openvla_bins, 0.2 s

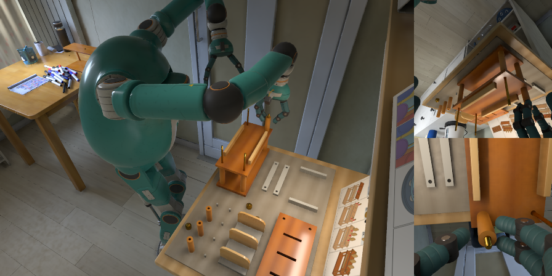R 219 -71 937, -2 73 69, -88 -33 33, 25, tips 0 -22 145, 12 21 146, -12 21 146. L 67 -218 1006, 14 97 20, 99 -16 7, 126, tips 0 75 145, 12 -74 147, -12 -74 147. Base. Camera 753, -5 -75 -66

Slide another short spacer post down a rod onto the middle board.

128 126 126 128 128 128 54 128 128 129 128 128 128 128 128 129 128 128 128 128 128 128 255 128 128 128 128 128 128 128 128 128 128 128 128
